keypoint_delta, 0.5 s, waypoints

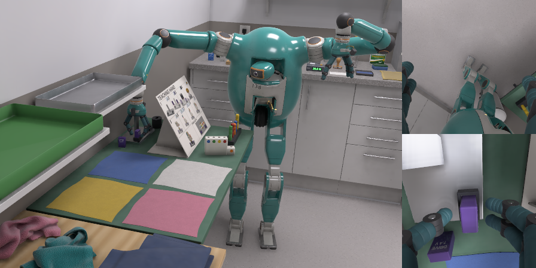R -275 725 1864, 0 100 2, 96 0 -26, 40, tips 0 -29 145, 12 28 146, -12 28 146. L 617 421 1857, 0 100 0, -91 0 -41, 126, tips 0 75 145, 12 -74 147, -12 -74 147. Base. Camera 776, 1 36 93, 100 -3 0

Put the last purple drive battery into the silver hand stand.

R499455498496501503501501490t500498500i500502500m500502500 L500501500500499500500499500 B500500500
